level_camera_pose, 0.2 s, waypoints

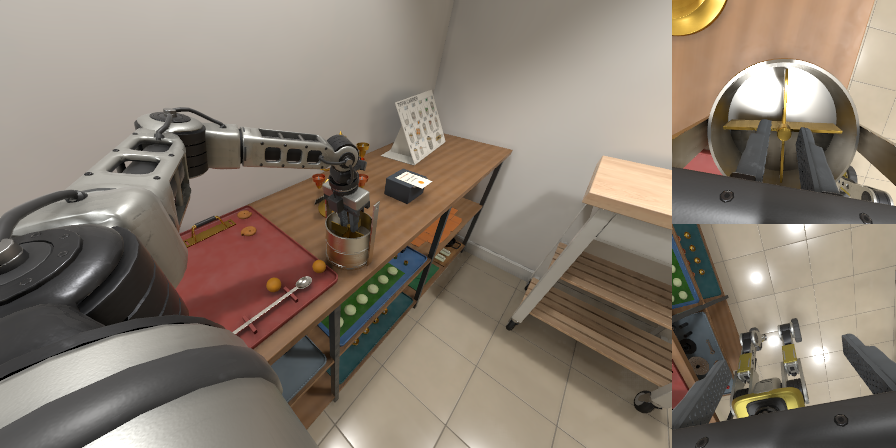R 348 59 32, 0 100 0, 71 0 -71, 110. L 35 401 513, 12 99 12, 71 0 -71, 26. Base. Head 45 38. Camera 1312, 0 62 79, 100 0 0
R587515258500600500571500429110 L509600378512599512571500429026 B500500500 E500500

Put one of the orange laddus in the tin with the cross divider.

L507595377511599513574500432026
